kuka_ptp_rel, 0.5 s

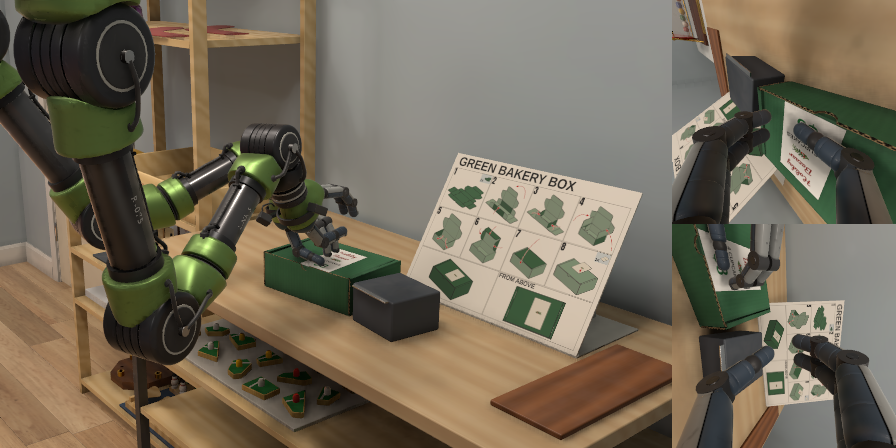R joints -19 8 124 -5 -106 9, 604 -75 198, 90 12 -41, 41 6 91, 20, tips 0 -19 145, 12 17 147, -12 18 146. L joints -9 25 88 5 -104 -70, 645 30 99, 21 -71 -67, -3 68 -73, 24, tips 0 19 144, 12 -22 146, -12 -23 147. Torso joints 581. Base. Camera -336 -1170 614, 62 73 -28, 77 -64 1

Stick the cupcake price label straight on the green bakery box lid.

R: PTP_REL {A1 -0.08, A2 0.05, A3 -0.02, A4 -0.06, A5 -0.04, A6 0.04}
R: GRIP(68.8)
R: SET_thumb({thumb_x 0.0, thumb_y -25.0, thumb_z 0.2})
R: SET_index({index_x 0.0, index_y 25.1, index_z 0.1})
R: SET_middle({middle_x 0.0, middle_y 25.5, middle_z 0.0})
L: PTP_REL {A1 0.21, A2 1.82, A3 3.61, A4 0.17, A5 -5.35, A6 0.27}
L: GRIP(85.8)
L: SET_thumb({thumb_x 0.0, thumb_y 35.5, thumb_z -3.8})
L: SET_index({index_x 0.0, index_y -20.6, index_z 0.1})
L: SET_middle({middle_x 0.0, middle_y -20.4, middle_z 0.1})
SET_base({forward -0.1, left -0.1, turn_left -0.05})
